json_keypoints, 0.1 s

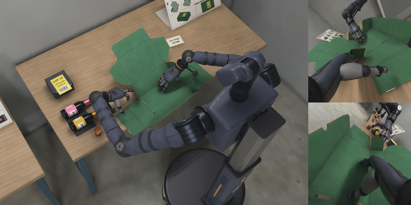R 482 -42 795, 1 3 -100, 10 99 3, 96, tips 15 -11 122, 21 104 125, 4 107 125, -12 107 121, -28 103 103. L 536 262 832, 1 -17 -99, -8 98 -17, 85, tips 88 -13 100, 21 -87 125, 4 -139 115, -13 -90 123, -28 -89 109. Base. Camera -336 769 2502, 39 -34 -86, -60 -80 4
{"right": {"points": [480.8, -45.1, 914.9, 476.1, -99.7, 793.5, 487.6, 15.6, 796.5], "thumb": [15.3, -11.1, 122.5], "index": [21.0, 104.0, 124.8], "middle": [3.9, 106.6, 124.8], "ring": [-12.4, 107.2, 121.4], "little": [-27.6, 103.1, 102.9]}, "left": {"points": [534.6, 282.3, 949.8, 531.1, 313.5, 822.6, 539.9, 210.2, 840.5], "thumb": [88.1, -12.6, 100.0], "index": [21.2, -86.7, 125.1], "middle": [4.2, -138.8, 115.3], "ring": [-13.0, -90.0, 122.9], "little": [-27.7, -89.2, 108.9]}, "base": [0.0, 0.0, 0.000]}

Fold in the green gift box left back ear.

{"right": {"points": [481.3, -43.9, 905.7, 475.0, -100.3, 785.2, 487.0, 14.6, 786.2], "thumb": [16.9, -7.8, 123.3], "index": [21.1, 106.0, 124.6], "middle": [2.0, 107.4, 125.5], "ring": [-12.3, 106.5, 121.2], "little": [-27.8, 104.0, 102.4]}, "left": {"points": [526.9, 274.3, 955.5, 524.1, 297.8, 829.2, 531.0, 207.7, 845.7], "thumb": [35.1, -4.6, 123.0], "index": [21.2, -85.4, 125.4], "middle": [4.2, -94.8, 125.2], "ring": [-13.0, -89.0, 121.9], "little": [-27.7, -86.7, 109.0]}}
